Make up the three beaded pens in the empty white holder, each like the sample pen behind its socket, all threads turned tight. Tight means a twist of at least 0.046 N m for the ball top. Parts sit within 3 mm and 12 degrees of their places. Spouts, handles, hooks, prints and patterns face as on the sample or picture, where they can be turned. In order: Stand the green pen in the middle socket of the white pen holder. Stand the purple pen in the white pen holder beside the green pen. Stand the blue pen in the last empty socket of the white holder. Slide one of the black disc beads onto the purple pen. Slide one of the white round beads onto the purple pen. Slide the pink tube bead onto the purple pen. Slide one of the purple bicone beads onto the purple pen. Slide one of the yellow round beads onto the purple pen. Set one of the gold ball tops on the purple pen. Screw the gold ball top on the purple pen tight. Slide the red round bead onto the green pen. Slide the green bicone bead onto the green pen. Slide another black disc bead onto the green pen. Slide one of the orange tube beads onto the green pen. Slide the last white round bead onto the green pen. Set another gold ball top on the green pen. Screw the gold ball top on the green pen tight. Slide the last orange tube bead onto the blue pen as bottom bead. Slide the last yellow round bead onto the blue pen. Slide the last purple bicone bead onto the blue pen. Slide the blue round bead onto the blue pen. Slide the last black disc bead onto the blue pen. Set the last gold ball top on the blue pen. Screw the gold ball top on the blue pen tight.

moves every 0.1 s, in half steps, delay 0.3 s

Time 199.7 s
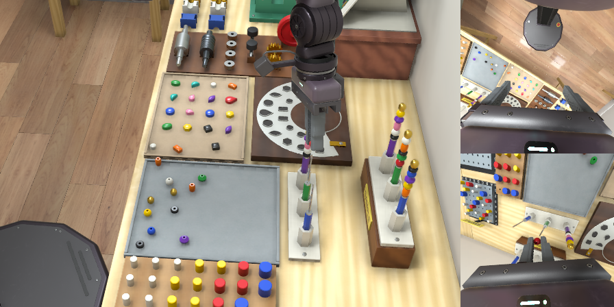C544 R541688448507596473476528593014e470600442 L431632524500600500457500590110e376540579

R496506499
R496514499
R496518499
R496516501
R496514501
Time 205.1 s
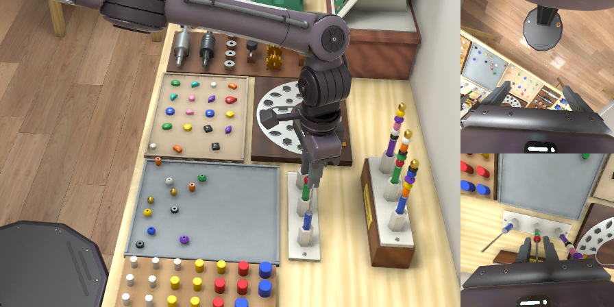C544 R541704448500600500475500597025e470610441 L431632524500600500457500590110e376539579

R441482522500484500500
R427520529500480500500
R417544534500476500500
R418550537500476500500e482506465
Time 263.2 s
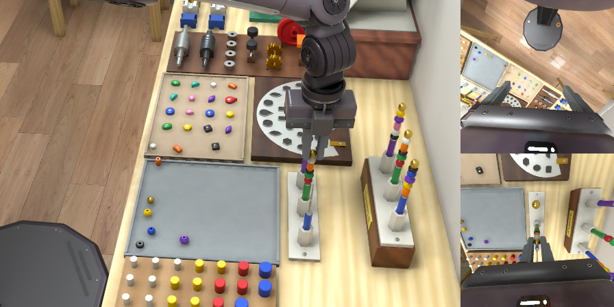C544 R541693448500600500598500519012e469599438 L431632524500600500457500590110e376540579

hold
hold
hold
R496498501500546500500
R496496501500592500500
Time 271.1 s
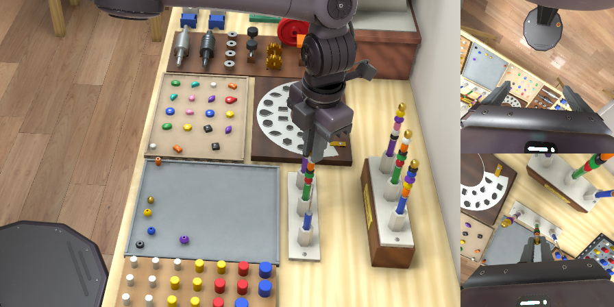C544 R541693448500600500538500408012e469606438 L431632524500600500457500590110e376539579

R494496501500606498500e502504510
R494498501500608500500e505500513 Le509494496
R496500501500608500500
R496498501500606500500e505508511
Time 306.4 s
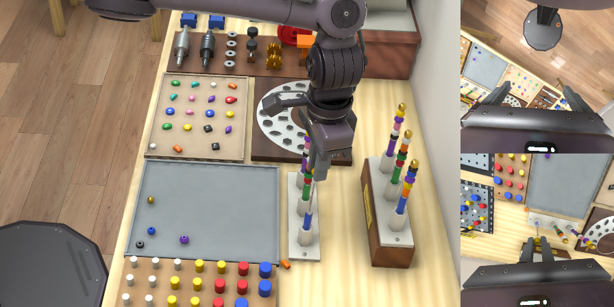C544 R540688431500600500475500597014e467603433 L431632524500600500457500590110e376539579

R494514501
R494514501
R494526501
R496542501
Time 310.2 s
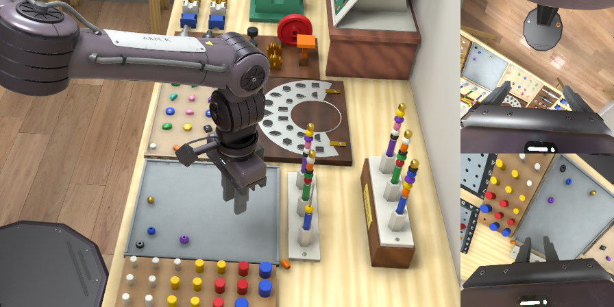C544 R502710430501600500442501582025e442608400 L431632524500600500457500590110e376539579

R436550500500484500500
R464540502500490500500
R484528502
hold
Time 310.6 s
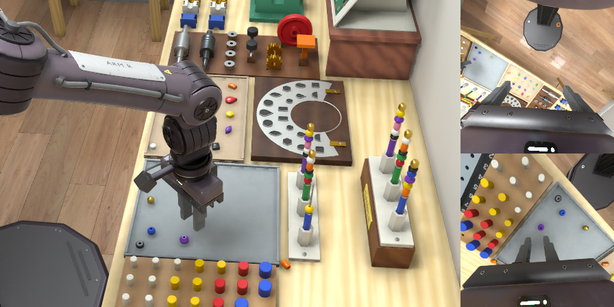C544 R486721430500600500431500572025e435609395 L431632524500600500457500590110e377539579

hold
hold
R496498501
hold
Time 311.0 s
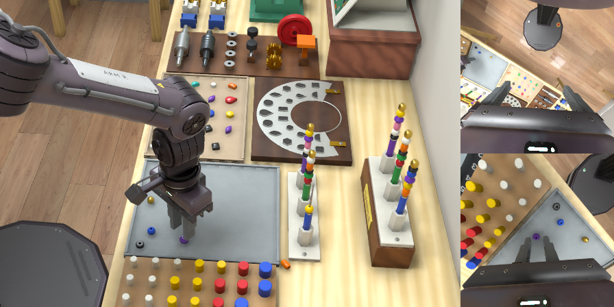C544 R484725430500600500429500571025e436610396 L431632524500600500457500590110e377539579

hold
hold
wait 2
R500498500
R502498500
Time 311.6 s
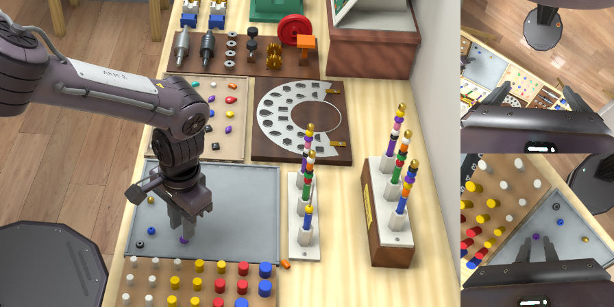C544 R484725430500600500429500571025e436610396 L431632524500600500457500590110e377539579

hold
hold
R498510500
R500524498
R500528498500498500500
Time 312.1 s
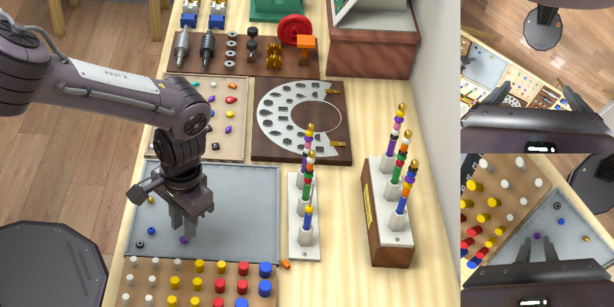C544 R485725430500600500429500571025e436610396 L431632524500600500457500590110e377539579

R500524500
R500514500
hold
hold
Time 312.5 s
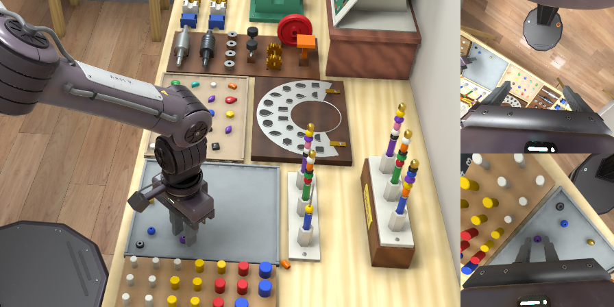C544 R485731430500600500429500570025e440611398 L431632524500600500457500590110e377539579

R496496501500500498487
hold
hold
hold
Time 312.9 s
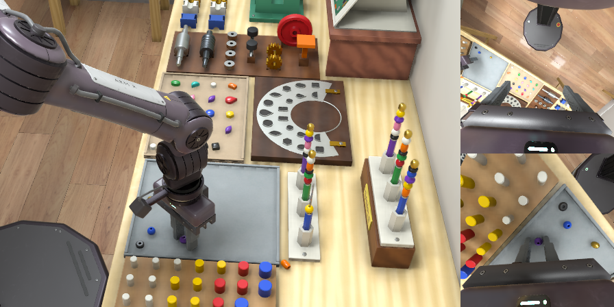C544 R485732430500600500429500570025e440611398 L431632524500600500457500590110e377539579

hold
hold
hold
hold
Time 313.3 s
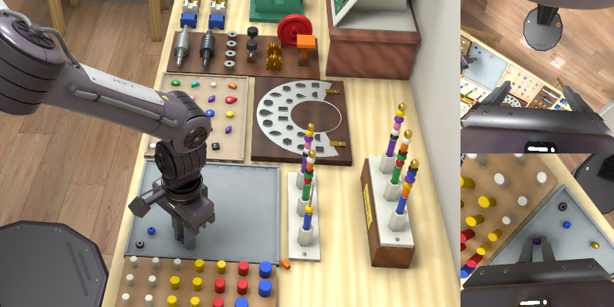C544 R485732430500600500429500570016e440611398 L431632524500600500457500590110e377539579

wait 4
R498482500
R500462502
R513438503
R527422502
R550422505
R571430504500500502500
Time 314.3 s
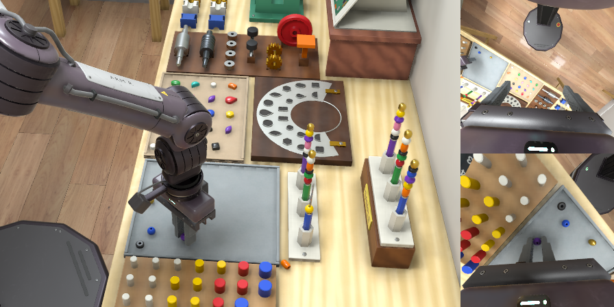C544 R486726430501600500429501570016e436610396 L431632524500600500457500590110e377539579

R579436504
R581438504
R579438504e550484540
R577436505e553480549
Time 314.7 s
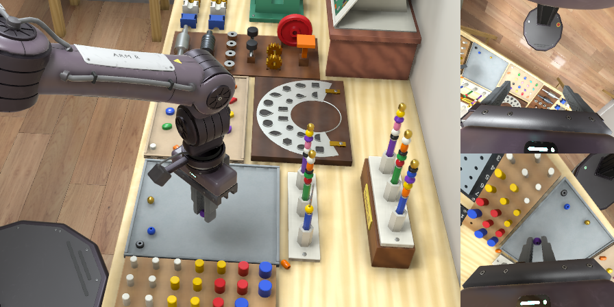C544 R499710430500600500429500570017e441609399 L431632524500600500457500590110e377539579

R577434505e553478551
R577440505e559476568
R583452503e566476587
R584468501e567488603
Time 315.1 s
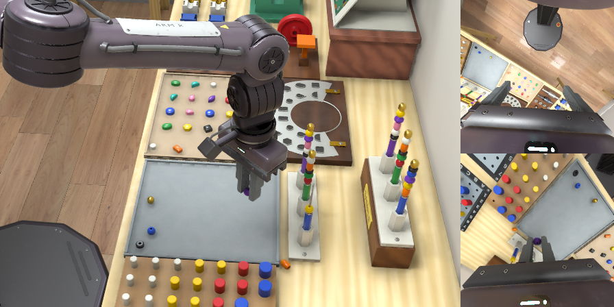C544 R517696431500600501429499570016e452605409 L431632524500600500457500590110e376539579

R568482501e555498596
R543494500
R518496498
hold
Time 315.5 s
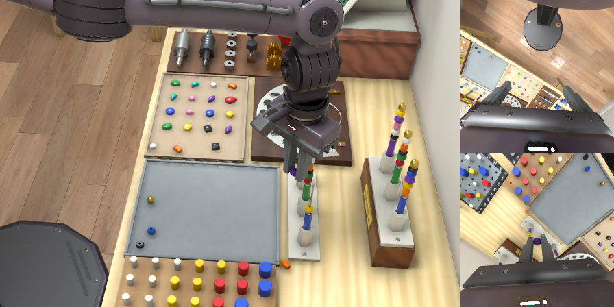C544 R536687431499600501429499570016e465601428 L431632524500600500457500590110e377539579

hold
hold
hold
hold
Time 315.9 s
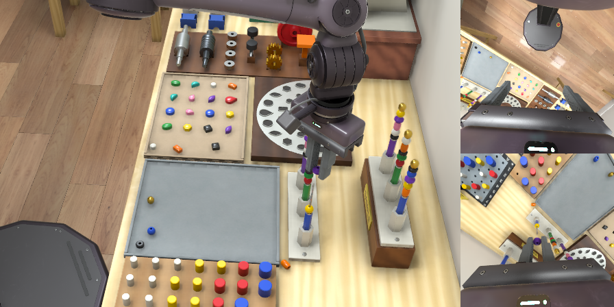C544 R541687431500600500429500570016e467602433 L431632524500600500457500590110e377539579

hold
R494498501
hold
R490498500
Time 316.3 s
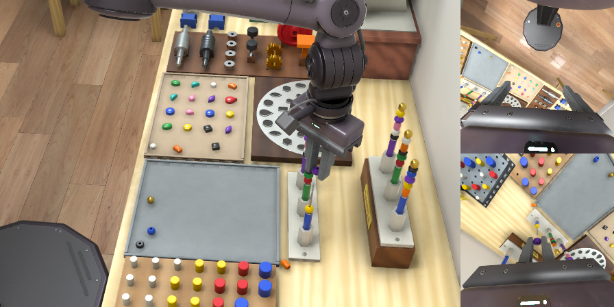C544 R541687431500600500429500570016e467602433 L431632524500600500457500590110e377539579

R476498502
R458500504
R436512507
R419528513
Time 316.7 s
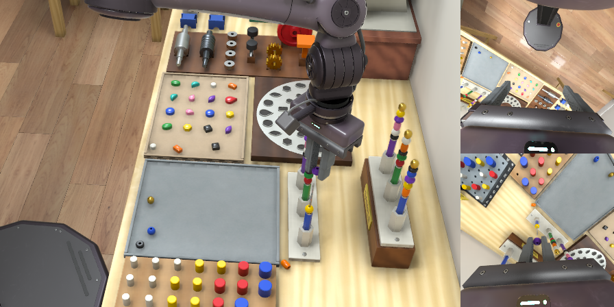C544 R540687431500600500429500570016e466601430 L431632524500600500457500590110e377539579

R420550519
R432570524
R440580526
R444582525e489518490
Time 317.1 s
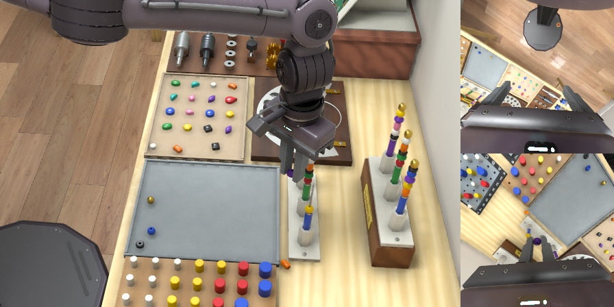C544 R524694433500600500429500570016e456603413 L431632523500600500457500590110e377539579

R446580523
R450574522
R462562513
R477548507
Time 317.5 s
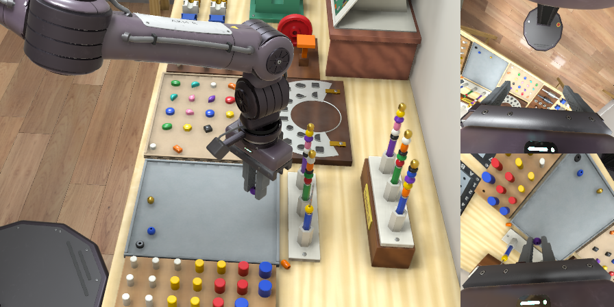C544 R513710438500600500429500570016e453607410 L431632524500600500457500590110e377539579

R489542507
R495538503
R496532501
R498526500
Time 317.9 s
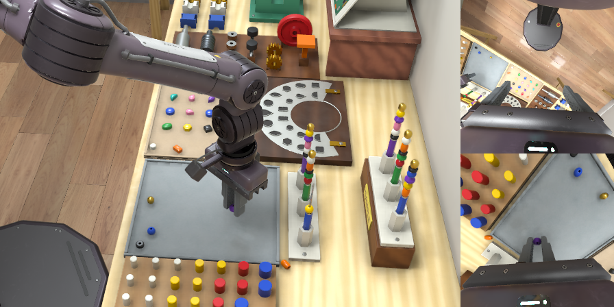C544 R506724441500600500429500570016e454612411 L431632524500600500457500590110e377539579

R498514500
R496504501500500498510
R496500501500500498509
R498498500
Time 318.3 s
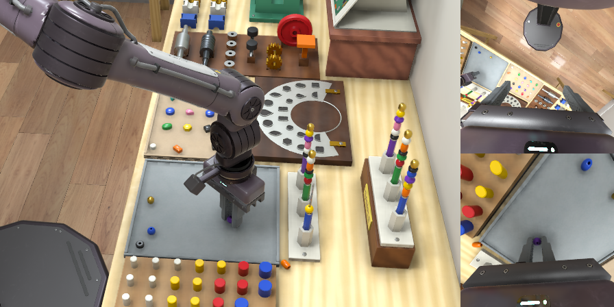C544 R506732441500600500429500570016e455614413 L431632524500600500457500590110e377539579

hold
hold
hold
hold
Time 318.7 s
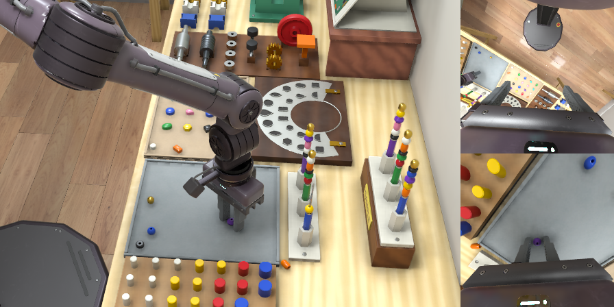C544 R506732441500600500429500570025e455614413 L431632524500600500457500590110e377539579

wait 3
R496480501
R498460500
R505436497e495476489
R517416492e495472489
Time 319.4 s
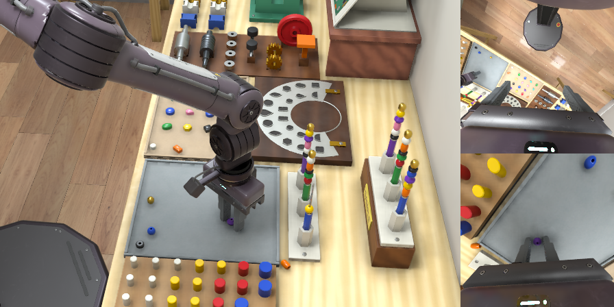C544 R506731441500600500429500570025e455613412 L431632524500600500457500590110e377539579

R531410485e497472495
R544414479
R550418478
R552418478
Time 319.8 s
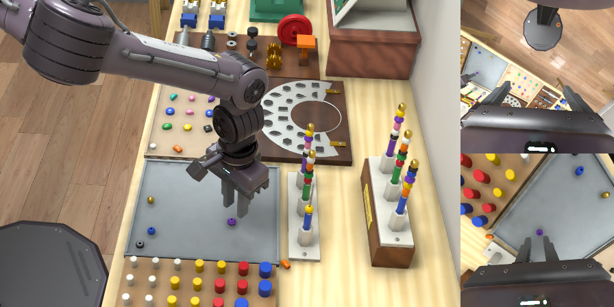C544 R510716440501600500429500570025e452608409 L431632524500600500457500590110e377539579

R554418477
R557424479
R566446485
R575474489e560492607
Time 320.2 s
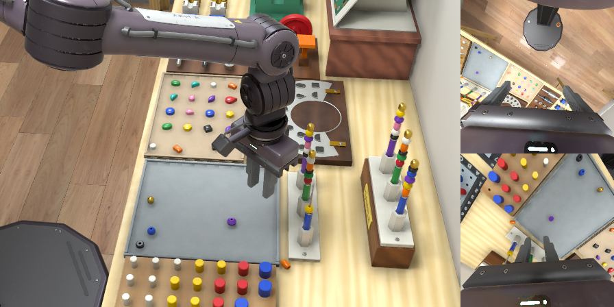C544 R523696433500600500429500570025e455603412 L431632524500600500457500590110e377539579

R558518495e554516600 Le505502495
R534552498
R508568498
R497550497
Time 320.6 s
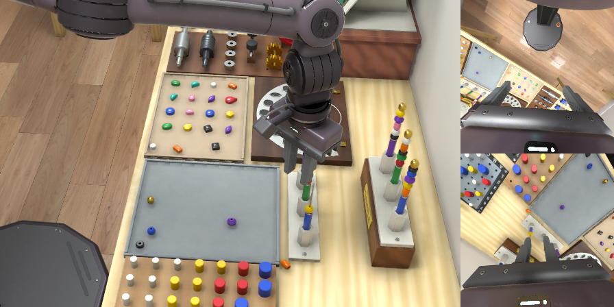C544 R539690431500600500429500570025e466602430 L431632524500600500457500590110e376540579

R493524497
hold
hold
hold
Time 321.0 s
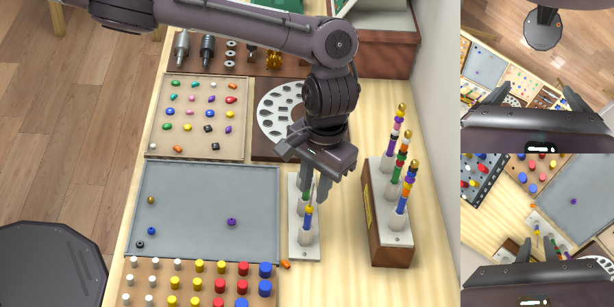C544 R540702431500600500429500570025e468609435 L431632524500600500457500590110e376539579

hold
hold
hold
hold
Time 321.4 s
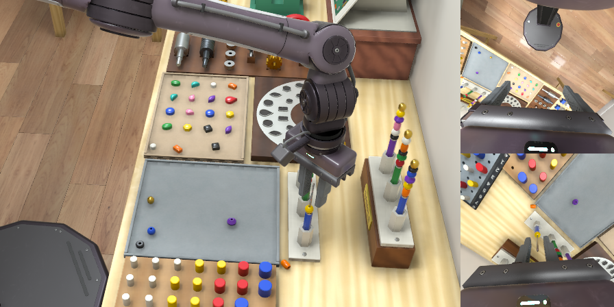C544 R540702431500600500429500570025e468609435 L431632524500600500457500590110e376539579

hold
hold
R492496502
R491496504
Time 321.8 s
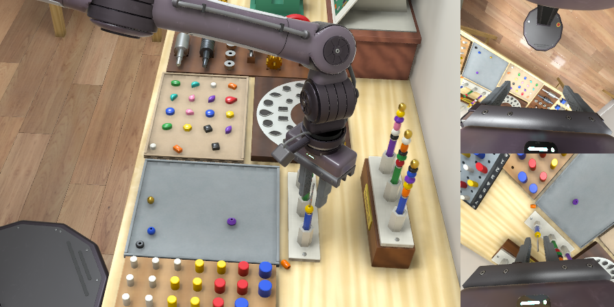C544 R540702430500600500429500570025e468609434 L431632524500600500457500590110e376539579

hold
hold
R494506499
R494516499
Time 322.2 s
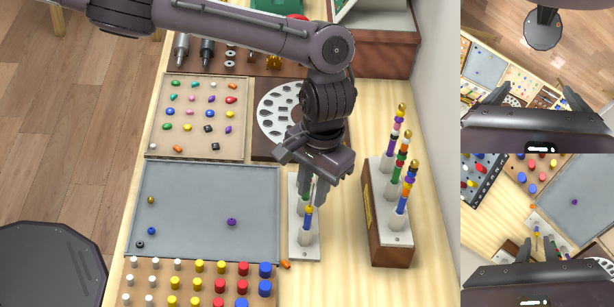C544 R540702431500600500429500570025e467609433 L431632524500600500457500590110e376539579

R494524499
R494524499
R492522500
R492516500
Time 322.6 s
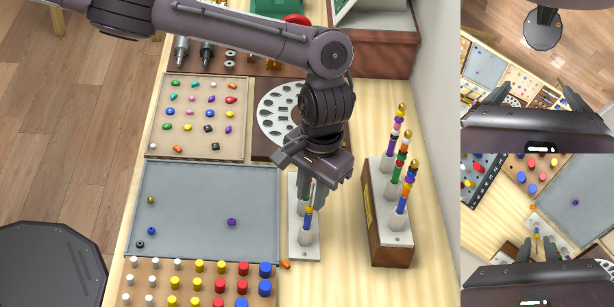C544 R540706430500600500429500570025e468611435 L431632524500600500457500590110e376539579

R492508500
hold
hold
R494496501500500500486
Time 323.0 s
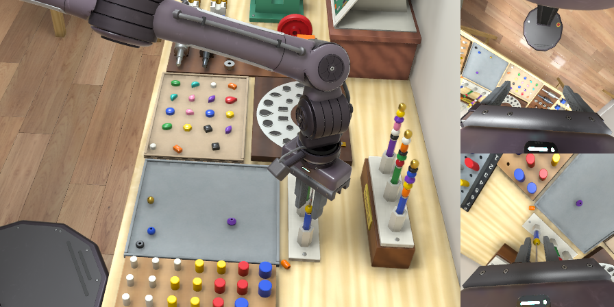C544 R539710430500600500429500570025e468614435 L431632524500600500457500590110e376539579

hold
R494498501
hold
hold
hold
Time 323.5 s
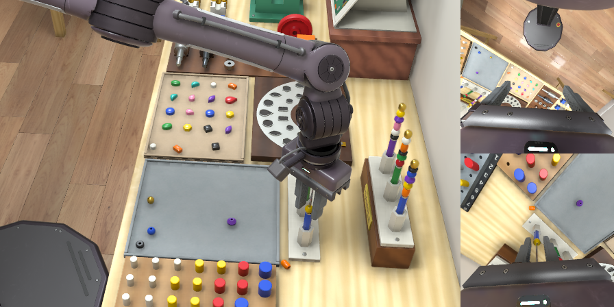C544 R539710430500600500429500570014e468614436 L431632524500600500457500590110e376539579

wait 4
R494494501
R494488501
R494480501
R494474499
R494472499
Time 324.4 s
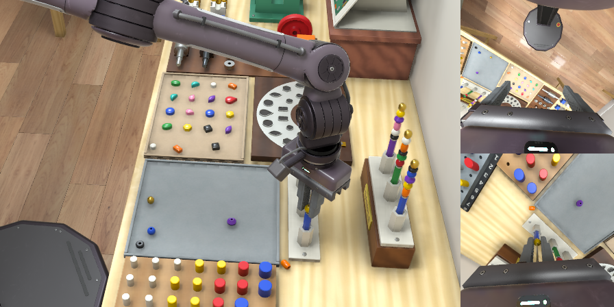C544 R539709430500600500429500570014e468613435 L431632524500600500457500590110e377539579

R494476501
R492486502
R494494501
hold
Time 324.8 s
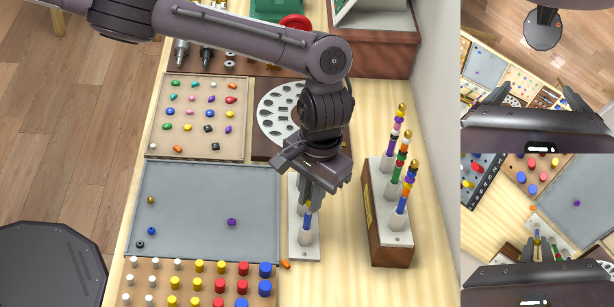C544 R540704430500600500429500570014e467610434 L431632524500600500457500590110e376539579

hold
R494480501
R492458502
R490430500
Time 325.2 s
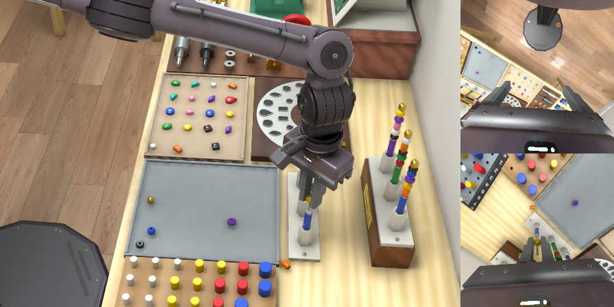C544 R539704430500600500429500570014e467610433 L431632524500600500457500590110e376539579

R482418502
R451450503
R422494502
R416532501
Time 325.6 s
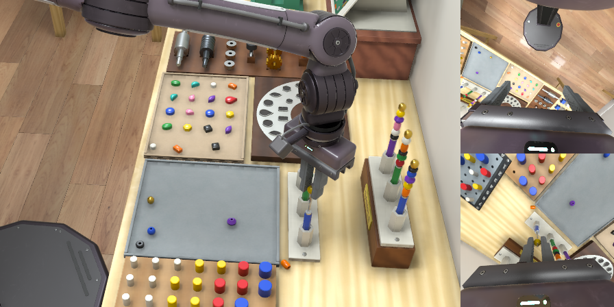C544 R539693430501600500429500570014e465603428 L431632524500600500457500590110e376539579

R424560501
R434578501
R438582500
R440582500
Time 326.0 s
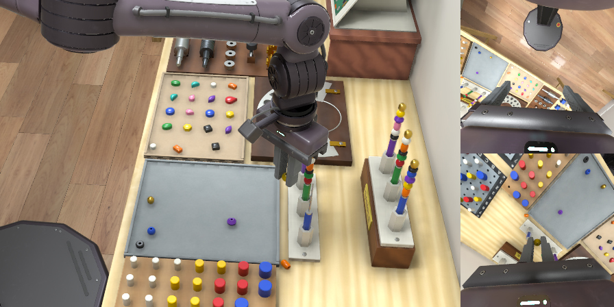C544 R524694430501600500429501570014e454604411 L431632523500600500457500590110e377539579

R440580500
R452568499
R471554499
R485546499
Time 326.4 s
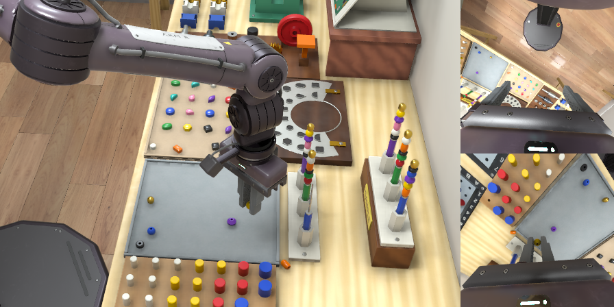C544 R511713430500600500429500570014e449609405 L431632524500600500457500590110e377539579

R492540502
R496534501
R499530502
R498518500
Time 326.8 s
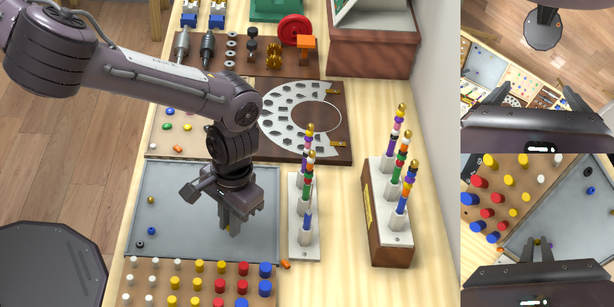C544 R505726430500600500429500570014e450612406 L431632524500600500457500590110e377539579

R496506501500500500511
hold
hold
hold
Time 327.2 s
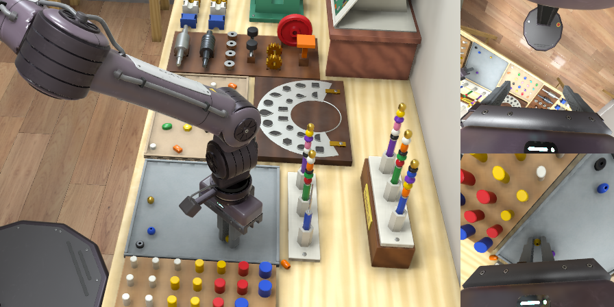C544 R505732430500600500429500570014e451614408 L431632524500600500457500590110e377539579

R498498500
hold
hold
hold
hold
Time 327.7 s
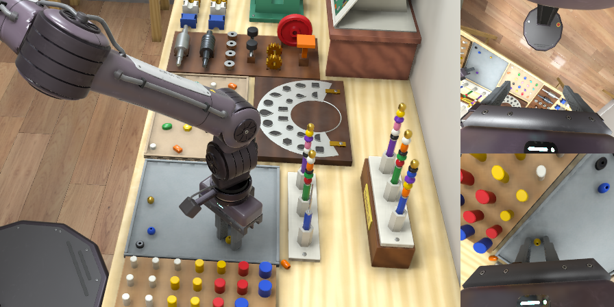C544 R505732430500600500429500570025e451614408 L431632524500600500457500590110e377539579

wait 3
R498498500
R500498500
hold
hold
R496480501500496498500
R498460500500492498493e491482490
R503450497501482498500e489476488
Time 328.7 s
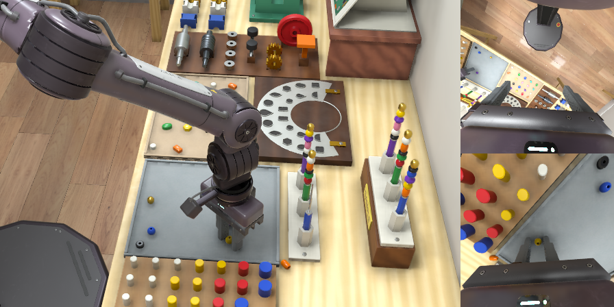C544 R505731430500600500429500570025e452614408 L431632524500600500457500590110e377539579

R508450492501472498500
R514464491501466496500
R518482490501464496500
R520492489501464496500
